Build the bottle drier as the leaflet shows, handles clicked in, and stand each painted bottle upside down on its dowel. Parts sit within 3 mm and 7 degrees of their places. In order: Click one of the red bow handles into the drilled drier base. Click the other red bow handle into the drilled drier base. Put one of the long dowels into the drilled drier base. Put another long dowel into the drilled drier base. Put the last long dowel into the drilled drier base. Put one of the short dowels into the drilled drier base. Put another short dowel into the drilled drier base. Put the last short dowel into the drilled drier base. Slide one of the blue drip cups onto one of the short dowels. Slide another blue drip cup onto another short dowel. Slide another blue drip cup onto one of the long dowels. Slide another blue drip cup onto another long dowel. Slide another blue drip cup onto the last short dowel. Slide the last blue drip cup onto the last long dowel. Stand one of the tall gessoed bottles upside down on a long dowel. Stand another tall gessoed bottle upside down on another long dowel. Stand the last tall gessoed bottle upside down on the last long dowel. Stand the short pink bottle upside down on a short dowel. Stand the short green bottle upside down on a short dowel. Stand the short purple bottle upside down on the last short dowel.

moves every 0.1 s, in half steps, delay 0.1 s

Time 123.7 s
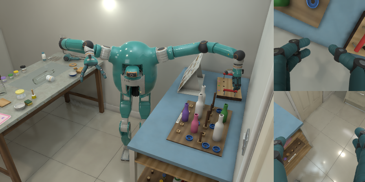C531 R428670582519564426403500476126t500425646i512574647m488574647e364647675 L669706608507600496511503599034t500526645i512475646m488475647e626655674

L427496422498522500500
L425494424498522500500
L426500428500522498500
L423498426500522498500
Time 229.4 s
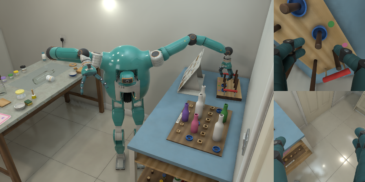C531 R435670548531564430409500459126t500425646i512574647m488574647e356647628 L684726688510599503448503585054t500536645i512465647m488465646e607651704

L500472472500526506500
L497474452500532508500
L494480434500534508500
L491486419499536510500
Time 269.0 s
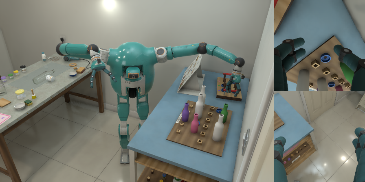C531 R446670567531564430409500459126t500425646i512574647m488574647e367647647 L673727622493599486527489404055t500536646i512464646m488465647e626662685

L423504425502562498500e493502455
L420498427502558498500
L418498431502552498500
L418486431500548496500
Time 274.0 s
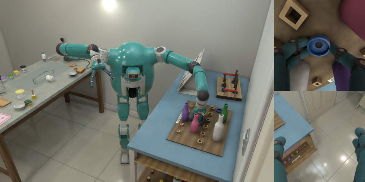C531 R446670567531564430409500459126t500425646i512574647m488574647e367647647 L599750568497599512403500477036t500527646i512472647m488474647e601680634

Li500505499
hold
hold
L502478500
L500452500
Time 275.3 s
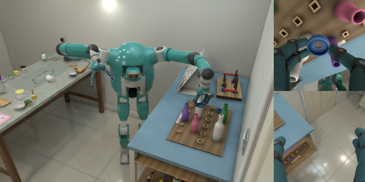C531 R446670567531564430409500459126t500425646i512574647m488574647e367647647 L601710569497599511411502454036t500526646i512472646m488474647e601663636

L547454521500434496500
L553466525500434498500
L556478532500434500500
L560488536500434500500e532488540
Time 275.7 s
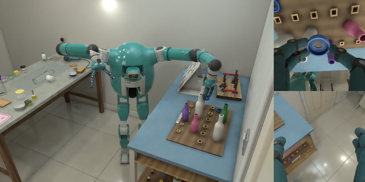C531 R446670567531564430409500459126t500425646i512574647m488574647e367647647 L612701574493599508445503416036t500526646i512472646m488474647e604659640

L564496538500434500500
L566500542500434502500
L567506546502434504500
L569510550504434504500
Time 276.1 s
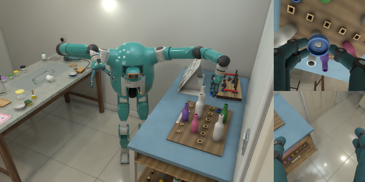C531 R446670567531564430409500459126t500425646i512574647m488574647e367647647 L625700583489599504492503400036t500526646i512472646m488474647e611657649

L569512552504434502500
L569514556506434502500
L568516562506434502500
L568518564506434502500
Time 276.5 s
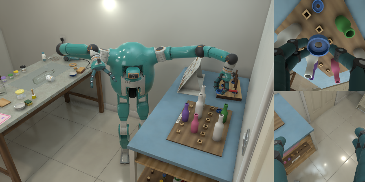C531 R446670567531564430409500459126t500425646i512574647m488574647e367647647 L641703595485599501542507409036t500526646i512472646m488474647e617658659

L566518568508434502500
L566518572508434500500
L562516574508434499500
L559514580510434499500
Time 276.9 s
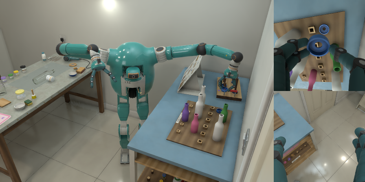C531 R446670567531564430409500459126t500425646i512574647m488574647e367647647 L655707610485599498581511442036t500526646i512472646m488474647e622659671

L557512584510436499500
L555510588510436497500
L550506591510436495500
L546504593510434495500
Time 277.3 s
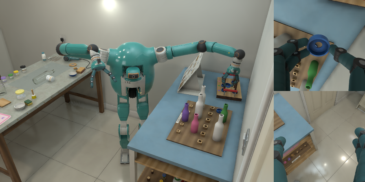C531 R446670567531564430409500459126t500425646i512574647m488574647e367647647 L667710629487599499599513488036t500526646i512472646m488474647e625658683

L542504595510434495500
L540502597508436493500
L538500599509436489500
L536498600509436489500e492488564
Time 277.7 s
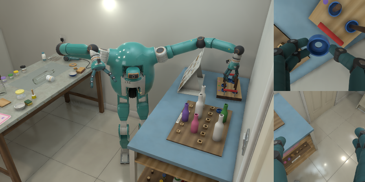C531 R446670567531564430409500459126t500425646i512574647m488574647e367647647 L677710650493600500592506538036t500526646i512472646m488474647e625655697

L532498600509436489500
L530498598507436486500
L528498598505436484500
L526496596503436484500
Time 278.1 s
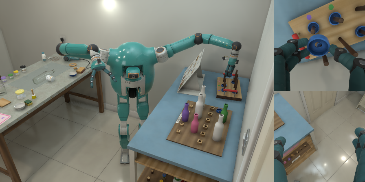C531 R446670567531564430409500459126t500425646i512574647m488574647e367647647 L684710672502600505563495577036t500526646i512472646m488474647e622652711

L522496594503436484500
L518496589501436484500e479488547
L517498583499436484500e479492545
L515500579497436482500e480490539
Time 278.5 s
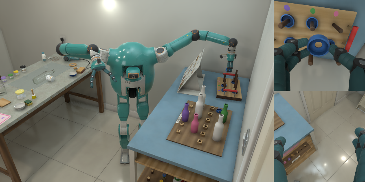C531 R446670567531564430409500459126t500425646i512574647m488574647e367647647 L688709692510599509518490598036t500526646i512472646m488474647e618648722

L514502571497438482500e478486533
L508502559495440484500e482488525
L505504542495444486500e487490519
L504508526493452488500
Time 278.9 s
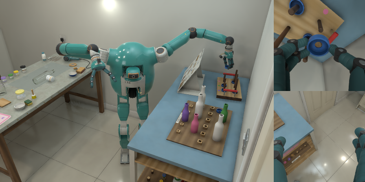C531 R446670567531564430409500459126t500425646i512574647m488574647e367647647 L691710707518598513470493595036t500526646i512472646m488475647e613645729

L503508516495466492500
L501506508496476496500
L500504500496486498500
hold
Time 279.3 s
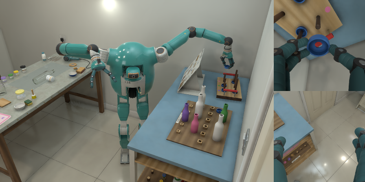C531 R446670567531564430409500459126t500425646i512574647m488574647e367647647 L692711710520597513448499585036t500526646i512472646m488475647e612644731

L500500500500498500500
hold
L500500500
hold
L500502500
L496516498498500500500
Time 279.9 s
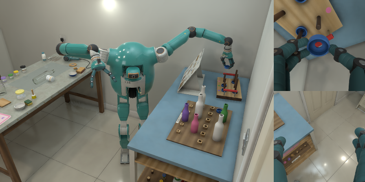C531 R446670567531564430409500459126t500425646i512574647m488574647e367647647 L692711710520597513447499585036t500526646i512472646m488475647e612644730

L492532496
L492538496496502500500
L494538494
L496538496498500502500
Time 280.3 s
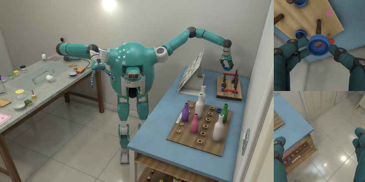C531 R446670567531564430409500459126t500425646i512574647m488574647e367647647 L691717709520597512447501585036t500526646i512472646m488475647e612645731

L498540500
L500542502498500502500e509504489
L500544502498500504500e509502479
L502548502496500506500e516506475
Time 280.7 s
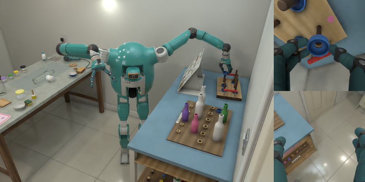C531 R446670567531564430409500459126t500425646i512574647m488574647e367647647 L690726708519598510447502585036t500526646i512472646m488475647e613646730

L504552500494500508500e519518479
L504554502494500508500e519526485
L502552502496500508500e517530483
L502540502498500506500e513522487
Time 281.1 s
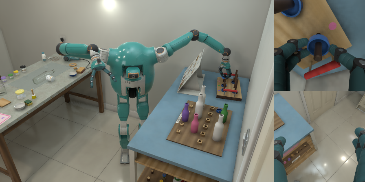C531 R446670567531564430409500459126t500425646i512574647m488574647e367647647 L690736709514599507447502585036t500526646i512472646m488474647e617650725

L500528500
L500514500
L500506500
hold
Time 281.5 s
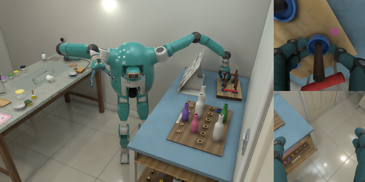C531 R446670567531564430409500459126t500425646i512574647m488574647e367646647 L690744709511599505447501585036t500526646i512472646m488474647e620653723

hold
Lt500497499i500503499m500503499
Lt500499500i500501500m500501500
Lt500502500i500498500m500498500
Lt500503500i500497500m500497500
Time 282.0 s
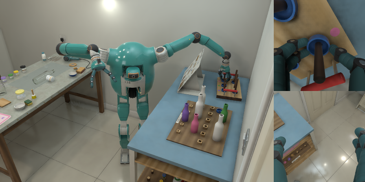C531 R446670567531564430409500459126t500425646i512574647m488574647e367647647 L691745709511599505447501585037t500527646i512472646m488474647e620653723

Lt500504500i500496500m500496500
Lt500508500i500492500m500492500
Li500495500
Li500498500
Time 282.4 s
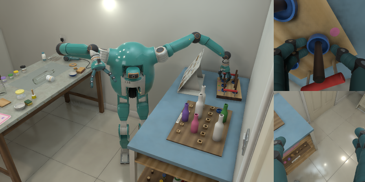C531 R446670567531564430409500459126t500425646i512574647m488574647e367647647 L690745709511599505447501585046t500531646i512467646m488470647e620653723

hold
hold
L500488500
L500466500
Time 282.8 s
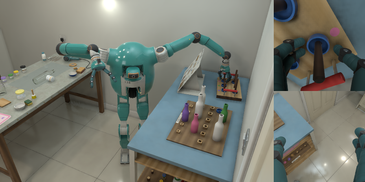C531 R446670567531564430409500459126t500425646i512574647m488574647e367647647 L690744709511599505447501585054t500536646i512465646m488465647e620653723

L500444500t500501500i500499500
L500426500
L498420494498506502500
L497426482498514504500e489488511
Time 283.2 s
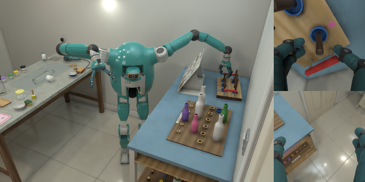C531 R446670567531564430409500459126t500425646i512574647m488574647e367647647 L691731709511599505448502585055t500536646i512465646m488465647e617649725

L494436462496520508500
L490450435493524510500
L485466415491526509500
L480482403491526511500
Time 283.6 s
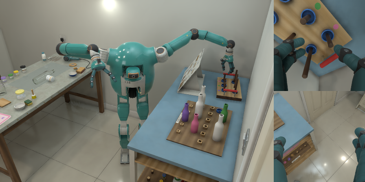C531 R446670567531564430409500459126t500425646i512574647m488574647e367647647 L689717698506600499462503592055t500537646i512465646m488465647e616647725

L476492398489524511500
L476500396489524509500e518518465
L476506396490524507500e518520463
L474510398492522507500e514516461
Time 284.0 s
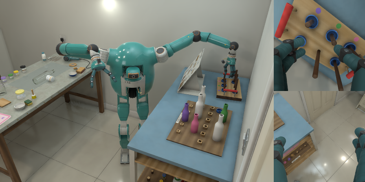C531 R446670567531564430409500459126t500425646i512574647m488574647e367647647 L683716676498600492480508598055t500537646i512464646m488465647e620649718

L470514400492522505500e516514461
L468516398492522503500
L468518400492522501500
L464518402494524498500
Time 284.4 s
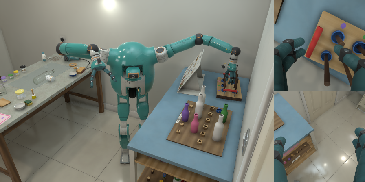C531 R446670567531564430409500459126t500425646i512574647m488574647e367646647 L678718656493599487494512599055t500537646i512464646m488465647e623652708

L460518403494526496500
L458520405496528494500
L454522407499530492500
L450522407501530488500
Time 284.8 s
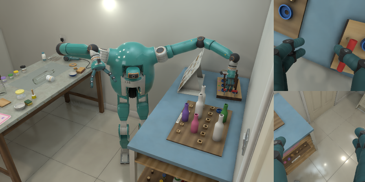C531 R446670567531564430409500459126t500425646i512574647m488574647e367646647 L668723632493599485517516597055t500537646i512464646m488465647e625655699

L449524413503532486500
L449524419503532486500
L450524427505532484500
L454524437507532484500
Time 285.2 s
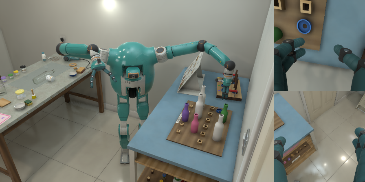C531 R446670567531564430409500459126t500425646i512574647m488574647e367646647 L657728613501599488541510591055t500537646i512464646m488465647e626658688

L461524449507532486500
L470524464505528490500
L481520477502522494500
L491516489500516496500
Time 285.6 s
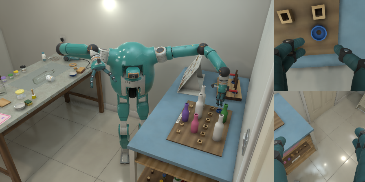C531 R446670567531564430409500459126t500425646i512574647m488574647e367646647 L650733603508599492561502579055t500537646i512464646m488465647e625661678

L496512496500510498500
hold
L500502500500502500500
hold
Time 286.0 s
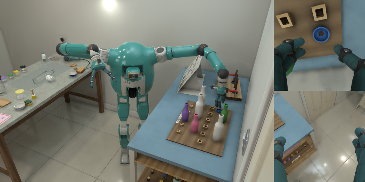C531 R446670567531564430409500459126t500425646i512574647m488574647e367646647 L649735602508599492566500575055t500537646i512464646m488465647e625662677

hold
L502520504500500498500
L504540506e500502496
L502552506
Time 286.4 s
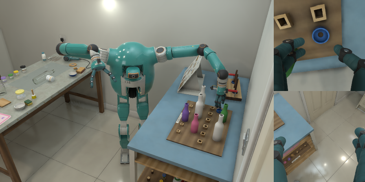C531 R446670567531564430409500459126t500425646i512574647m488574647e367646647 L649739602509599492566500575055t500537646i512464646m488465647e625663677

L502550502
L500544502
L500530500
L500516502
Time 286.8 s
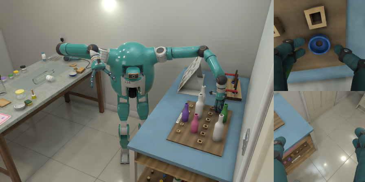C531 R446670567531564430409500459126t500425646i512574647m488574647e367647647 L649749603509599492566500575055t500537646i512464646m488465647e625665675

hold
hold
Lt500496500i500504500m500505500
Lt500495500i500505500
Lt500495500i500505500m500506500
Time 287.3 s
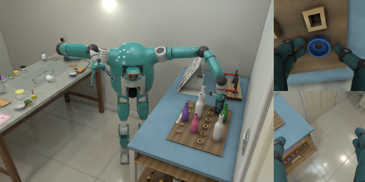C531 R446670567531564430409500459126t500425646i512574647m488574647e367646647 L649750603509599492566500575054t500536646i512465646m488466647e625666675

Lt500495500i500505500m500506500
Lt500495500i500505500m500506500
Lt500494500i500505500m500506500
Lt500494500i500505500m500506500
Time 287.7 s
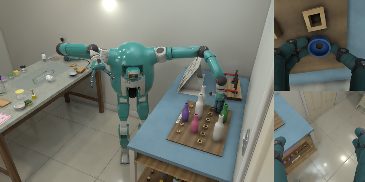C531 R446670567531564430409500459126t500425646i512574647m488574647e367646647 L649750603509599492566500575042t500530646i512470647m488472647e625666675

Lt500500499i500505500m500501499
Li500501500
Lt500494498i500502499m500505498
Lt500490498i500502499m500506499
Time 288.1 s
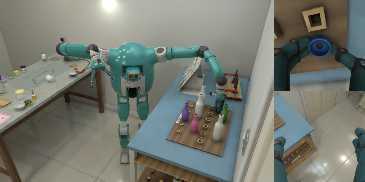C531 R446670567531564430409500459126t500425646i512574647m488574647e367646647 L649750603509599492566500575038t500529646i512475647m488474647e625666675

Lt500492499m500505499
Lm500506499
Lt500495499i500504499
hold
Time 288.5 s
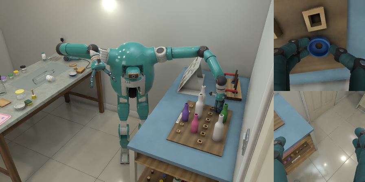C531 R446670567531564430409500459126t500425646i512574647m488574647e367646647 L650750603509599492566500575036t500527645i512474646m488473647e625666675

hold
L500480498
L502460500
L505454508500496498500
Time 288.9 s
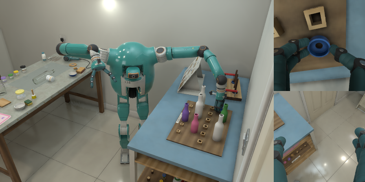C531 R446670567531564430409500459126t500425646i512574647m488574647e367647647 L650747603509599492566500575036t500527646i512474646m488474647e625665675

L513458519500494498500
L528456538500492498500
L539452557498490498500
L548450569498490498500
